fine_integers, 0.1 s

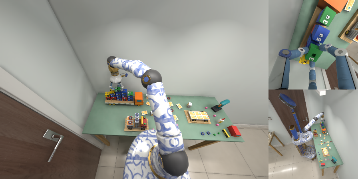R 534 331 216, -6 -2 -100, -100 5 6, 39, tips 0 -23 143, 27 11 146, -28 12 145. Base. Camera 18 156 799, 66 4 -75, 6 -100 0
53372,33066,21594,21274,-22361,-432,3876,0,-2283,14349,2679,1141,14565,-2769,1203,14539,0,0,0

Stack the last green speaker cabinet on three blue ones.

53385,33081,21362,21249,-22386,-451,2391,0,-2083,14349,1139,776,14064,-1269,837,14041,1,-4,-3
